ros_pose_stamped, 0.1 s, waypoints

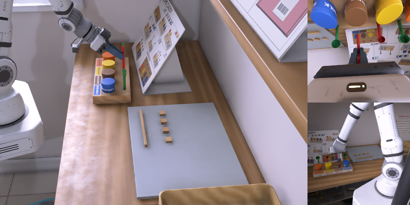R 513 110 963, 72 -25 -65, 33 94 -1, 8. Camera 65 -1147 1626, 35 76 -55, 91 -42 1
pose: {position: {x: 0.5127, y: 0.1102, z: 0.9628}, orientation: {x: 0.151, y: 0.896, z: -0.073, w: 0.412}}
gripper: {position: 0.0083}

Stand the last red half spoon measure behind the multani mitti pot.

pose: {position: {x: 0.5127, y: 0.1111, z: 0.9438}, orientation: {x: 0.151, y: 0.897, z: -0.070, w: 0.410}}
gripper: {position: 0.0004}
